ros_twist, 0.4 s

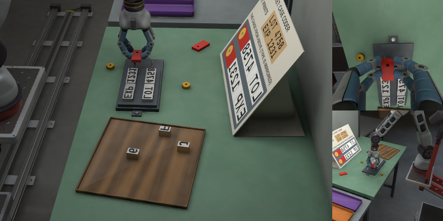R 692 231 67, 1 0 -100, 100 0 1, 25, tips 18 -20 146, 18 20 146, -18 21 146, -18 -20 146. Camera 857 -1201 927, -4 80 -60, 100 5 -1

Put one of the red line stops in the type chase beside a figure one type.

twist: {linear: {x: -0.013, y: 0.001, z: -0.031}, angular: {x: 0.00, y: 0.00, z: 0.00}}
gripper: {position: 0.010}
thumb: {thumb_x: 0.000, thumb_y: 0.000, thumb_z: 0.000}
index: {index_x: 0.000, index_y: 0.000, index_z: 0.000}
middle: {middle_x: 0.000, middle_y: 0.000, middle_z: 0.000}
ring: {ring_x: 0.000, ring_y: 0.000, ring_z: 0.000}
